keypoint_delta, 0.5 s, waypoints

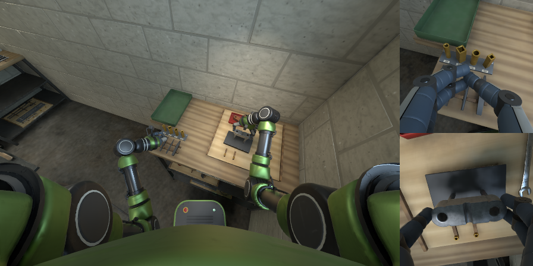R 267 712 447, 2 100 5, 89 0 -46, 91, tips 0 -54 145, 12 54 146, -12 55 147. L -220 660 396, 14 66 74, 98 0 -18, 0, tips 0 5 145, 12 -4 146, -12 -4 146. Base. Head 0 58. Camera 848, 0 85 53, 100 0 0

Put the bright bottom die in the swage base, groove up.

R500516500513500493487500507t500534496i500471498m500471498 L498500499507500499498500501t500499499i500500500m500500500 B500500500 E500498
